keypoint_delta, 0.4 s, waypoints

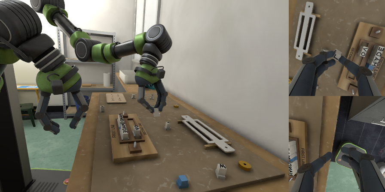R -192 181 335, 0 100 0, -86 1 -51, 21, tips 0 -20 145, 12 18 147, -12 19 147. L 48 170 475, 28 95 -9, -87 21 -45, 7, tips 0 12 145, 12 -14 147, -12 -10 146. Base. Camera 1080, 2 27 96, 100 -7 0

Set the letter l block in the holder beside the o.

R500500500496500498504500503t500500500i500500500m500500500 L453512460463505531445513534t500497499i500506498m500499500 B500500500
